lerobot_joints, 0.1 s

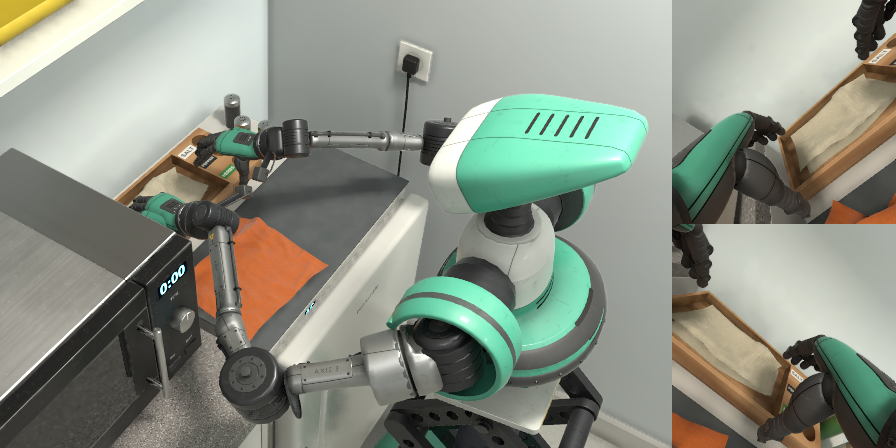R joints 62 32 -54 95 20 -67 47, 658 -108 964, 34 -1 -94, 94 8 33, 92, tips 15 -7 124, 21 100 126, 4 100 125, -13 100 121, -28 100 105. L joints 75 35 -70 91 30 -57 49, 670 86 962, 34 -2 -94, -92 20 -33, 92, tips 15 7 125, 21 -100 126, 4 -100 126, -12 -100 122, -28 -100 104. Torso joints 247. Base. Camera -111 995 2211, 29 -63 -72, -89 -46 5
{"right_j1.pos": 62.3, "right_j2.pos": 31.9, "right_j3.pos": -53.6, "right_j4.pos": 95.2, "right_j5.pos": 20.2, "right_j6.pos": -67.1, "right_j7.pos": 46.9, "right_grip.pos": 96, "right_thumb_x.pos": 14.8, "right_thumb_y.pos": -6.9, "right_thumb_z.pos": 124.3, "right_index_x.pos": 21.1, "right_index_y.pos": 100.3, "right_index_z.pos": 125.5, "right_middle_x.pos": 3.9, "right_middle_y.pos": 100.2, "right_middle_z.pos": 125.2, "right_ring_x.pos": -12.7, "right_ring_y.pos": 100.4, "right_ring_z.pos": 121.3, "right_little_x.pos": -27.9, "right_little_y.pos": 100.2, "right_little_z.pos": 104.6, "left_j1.pos": 74.9, "left_j2.pos": 34.5, "left_j3.pos": -69.6, "left_j4.pos": 90.6, "left_j5.pos": 30.0, "left_j6.pos": -57.1, "left_j7.pos": 49.5, "left_grip.pos": 95, "left_thumb_x.pos": 14.7, "left_thumb_y.pos": 6.5, "left_thumb_z.pos": 124.7, "left_index_x.pos": 21.2, "left_index_y.pos": -99.8, "left_index_z.pos": 125.5, "left_middle_x.pos": 4.0, "left_middle_y.pos": -100.4, "left_middle_z.pos": 125.6, "left_ring_x.pos": -12.2, "left_ring_y.pos": -100.4, "left_ring_z.pos": 121.6, "left_little_x.pos": -28.0, "left_little_y.pos": -100.4, "left_little_z.pos": 104.4, "t1.pos": 247.4, "forward.pos": 0.0, "left.pos": 0.0, "turn_left.pos": 0.0}

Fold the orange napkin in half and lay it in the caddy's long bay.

{"right_j1.pos": 60.1, "right_j2.pos": 33.4, "right_j3.pos": -53.5, "right_j4.pos": 102.5, "right_j5.pos": 21.9, "right_j6.pos": -75.2, "right_j7.pos": 49.2, "right_grip.pos": 96, "right_thumb_x.pos": 15.1, "right_thumb_y.pos": -6.2, "right_thumb_z.pos": 124.3, "right_index_x.pos": 21.0, "right_index_y.pos": 99.9, "right_index_z.pos": 125.6, "right_middle_x.pos": 4.0, "right_middle_y.pos": 100.4, "right_middle_z.pos": 125.2, "right_ring_x.pos": -12.7, "right_ring_y.pos": 100.6, "right_ring_z.pos": 121.3, "right_little_x.pos": -27.7, "right_little_y.pos": 100.0, "right_little_z.pos": 104.9, "left_j1.pos": 73.7, "left_j2.pos": 38.9, "left_j3.pos": -69.3, "left_j4.pos": 98.2, "left_j5.pos": 35.0, "left_j6.pos": -61.7, "left_j7.pos": 49.1, "left_grip.pos": 95, "left_thumb_x.pos": 14.8, "left_thumb_y.pos": 6.5, "left_thumb_z.pos": 124.8, "left_index_x.pos": 21.1, "left_index_y.pos": -99.8, "left_index_z.pos": 125.5, "left_middle_x.pos": 4.1, "left_middle_y.pos": -100.6, "left_middle_z.pos": 125.6, "left_ring_x.pos": -12.2, "left_ring_y.pos": -100.6, "left_ring_z.pos": 121.6, "left_little_x.pos": -27.9, "left_little_y.pos": -100.4, "left_little_z.pos": 104.3, "t1.pos": 247.6, "forward.pos": 0.1, "left.pos": 0.0, "turn_left.pos": 0.0}
